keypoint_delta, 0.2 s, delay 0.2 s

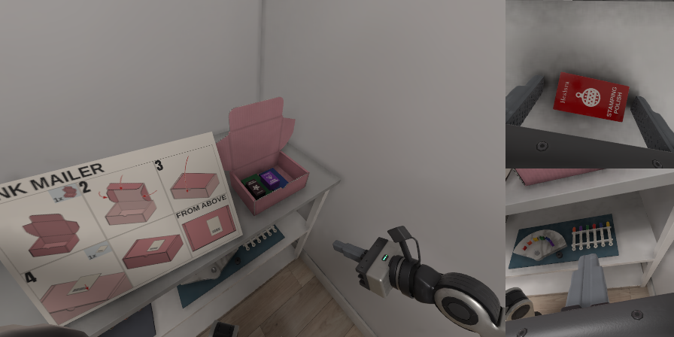R 229 451 193, -51 57 65, 79 0 62, 0. L -728 456 318, -14 90 42, 95 0 31, 102. Base. Head 10 42. Camera 473, 0 67 74, 100 0 0

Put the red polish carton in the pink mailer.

R500500500 L500499500461500487539500513 B500500500 E499500
